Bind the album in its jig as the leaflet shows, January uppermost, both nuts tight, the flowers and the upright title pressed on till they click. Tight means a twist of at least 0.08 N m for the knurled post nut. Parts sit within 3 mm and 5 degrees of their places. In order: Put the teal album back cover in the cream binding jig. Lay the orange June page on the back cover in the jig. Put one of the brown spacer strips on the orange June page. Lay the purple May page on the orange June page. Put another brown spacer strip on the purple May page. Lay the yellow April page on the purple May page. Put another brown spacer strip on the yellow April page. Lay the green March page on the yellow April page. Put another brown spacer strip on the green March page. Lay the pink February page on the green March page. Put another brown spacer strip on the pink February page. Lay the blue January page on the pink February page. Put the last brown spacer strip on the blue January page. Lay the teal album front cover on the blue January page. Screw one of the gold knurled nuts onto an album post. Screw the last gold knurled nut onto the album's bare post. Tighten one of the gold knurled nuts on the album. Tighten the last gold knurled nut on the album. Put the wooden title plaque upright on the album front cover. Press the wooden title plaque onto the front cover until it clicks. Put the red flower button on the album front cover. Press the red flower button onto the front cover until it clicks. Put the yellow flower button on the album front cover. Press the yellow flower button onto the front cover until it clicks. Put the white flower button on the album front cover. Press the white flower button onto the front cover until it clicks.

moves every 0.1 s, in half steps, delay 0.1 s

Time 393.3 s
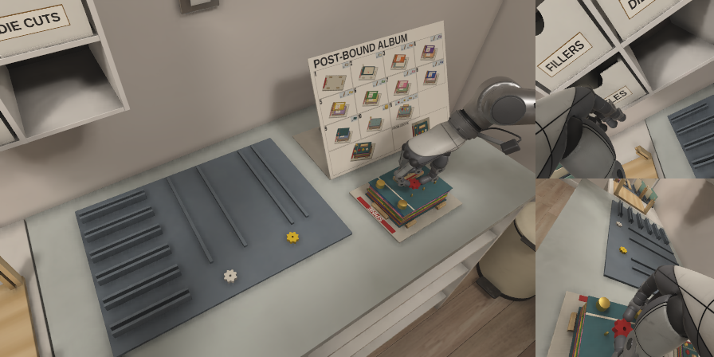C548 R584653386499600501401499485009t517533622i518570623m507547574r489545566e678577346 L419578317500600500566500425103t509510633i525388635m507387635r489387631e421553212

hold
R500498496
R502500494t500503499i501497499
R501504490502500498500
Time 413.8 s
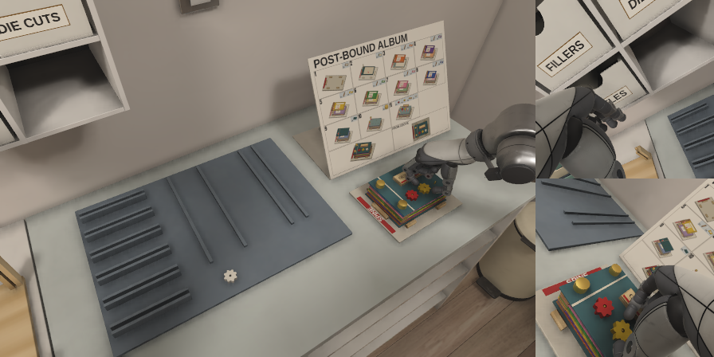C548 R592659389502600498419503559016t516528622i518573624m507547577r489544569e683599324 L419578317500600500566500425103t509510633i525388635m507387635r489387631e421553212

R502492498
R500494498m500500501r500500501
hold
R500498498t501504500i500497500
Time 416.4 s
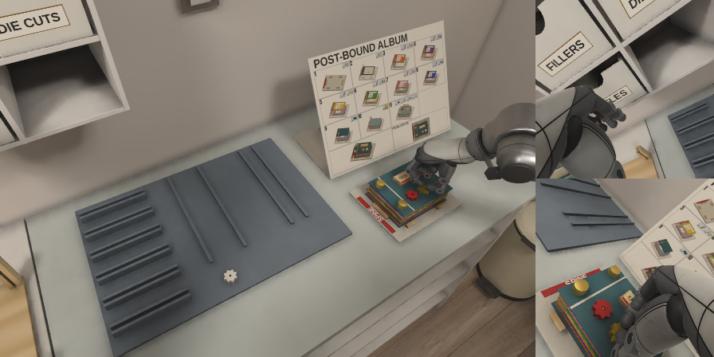C548 R592659389502600498419503559000t518540622i519560623m507547580r489543572e682599324 L419578316500600500566500425103t509510633i525388635m507387635r489387631e421553212

R502504496t500497500i499506502
R504498496
R502488496i498507502
R496476496
R484466493502502502500t499497500i499504500
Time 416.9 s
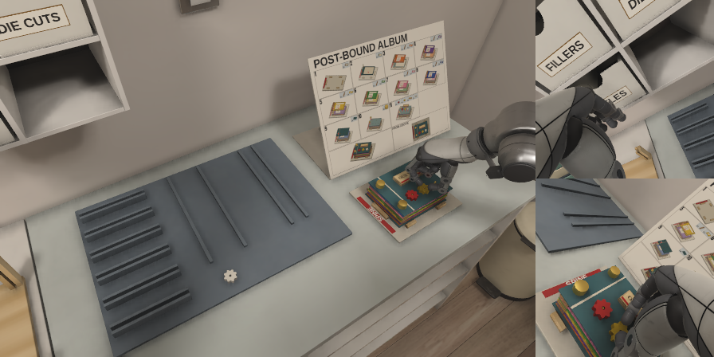C548 R592658388502600497419503559003t518538622i518566624m507547580r489543572e683598324 L419578317500600500566500424103t509510633i525388635m507387635r489387631e421553212

R465460488502502506500t499493500i500504499
R443464481502502508500t498491500i499506499
R421472476505502510500t498490500i499508499
R404478471507504512500t499493500
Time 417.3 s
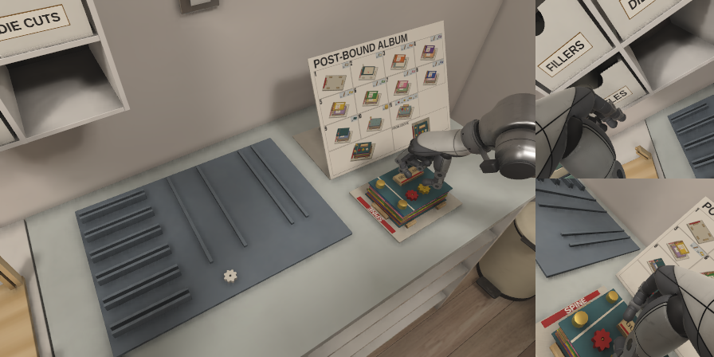C548 R582650386498600499420499560013t516530622i518572624m507547580r489543572e681600325 L419578316500600500566500425103t509510633i525388635m507387635r489387631e421553212

R396480468507504514500
R394484464507502514500
R394490462505502512500t500499500
R394496458502502508500
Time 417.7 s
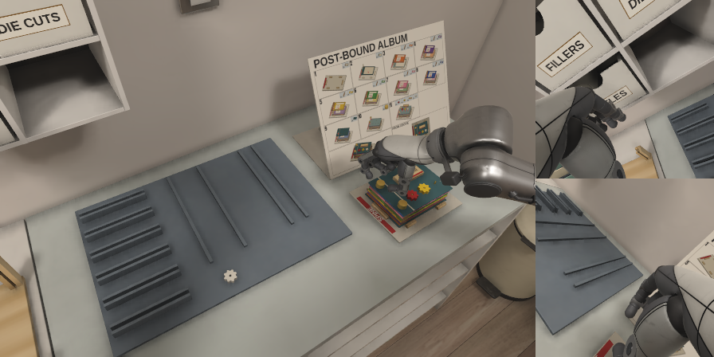C548 R559647379489599504422488562021t515525622i517577623m507547580r489543572e666615326 L419578317500600500566500425103t509510633i525388635m507387635r489387631e421553212

R395504454
R399514449500500500500
R401520445500500496500
R403522441498498494500
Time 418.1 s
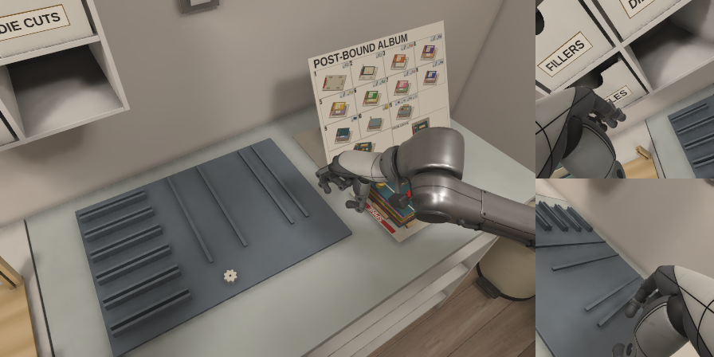C548 R536649369487599505423487563022t515524622i517577623m507547580r489543572e645629327 L419578317500600500566500425103t509510633i525388635m507387635r489387631e421553212

R403524441498498494500
R403524441498498494500
R403524441498498494500
R405524441498498494500
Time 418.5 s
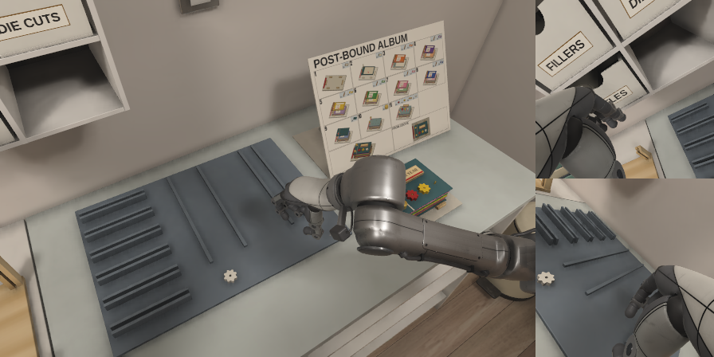C548 R514654356492600503422492562022t515524622i517577623m507547580r489543572e622636325 L418578316500600500566500425103t509510633i525388635m507387635r489387631e421553212

R405524441498498494500
R411522447498498494500
R421520452498498496500e419496492
R438516461498498496500e441486513
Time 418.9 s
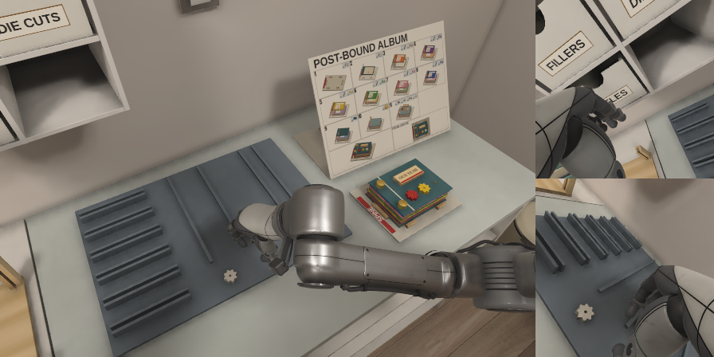C548 R494660344498600501421498561022t515524622i517577623m507547580r489543572e600639321 L418578316500600500566500425103t509510633i525388635m507387635r489387631e421553212

R456510472e459484520
R473506483e472492510
R487502491e484498501
hold
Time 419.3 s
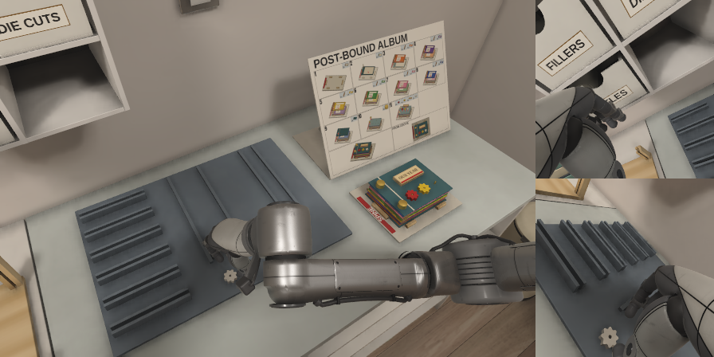C548 R484663339500600500420500560022t515524622i517577623m507547580r489543572e590637323 L418578316500600500566500425103t509510633i525388635m507387635r489387631e421553212

R502498500500500500500
hold
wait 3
R504498500
R506498502
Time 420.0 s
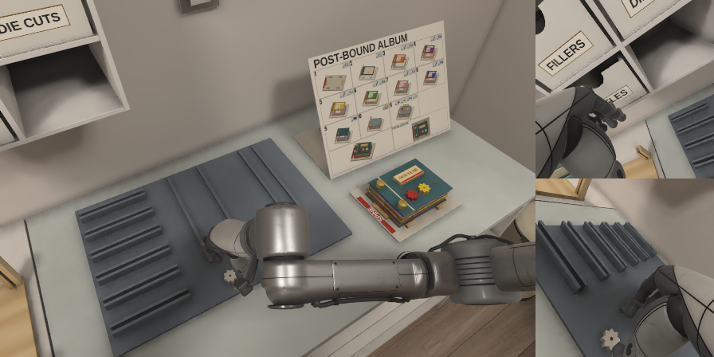C548 R484663339500600500420500560022t515524622i517577623m507547580r489543572e590637323 L418578316500600500566500425103t509510633i525388635m507387635r489387631e421553212

hold
hold
hold
R502502500
R502506500
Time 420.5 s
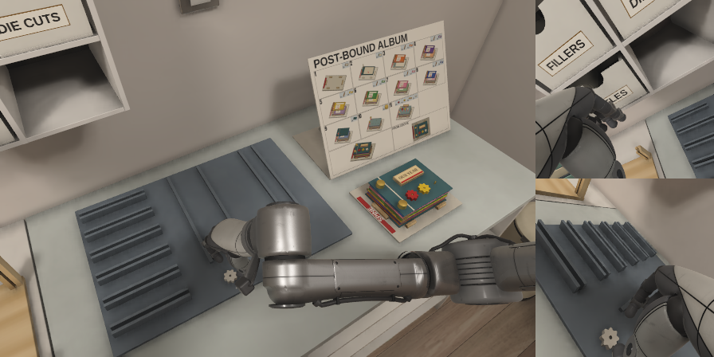C548 R484663339500600500420500560022t515524622i517577623m507547580r489543572e590637323 L418578316500600500566500425103t509510633i525388635m507387635r489387631e421553212

R502510500
R502516500
R502520500
R502520500500502500500
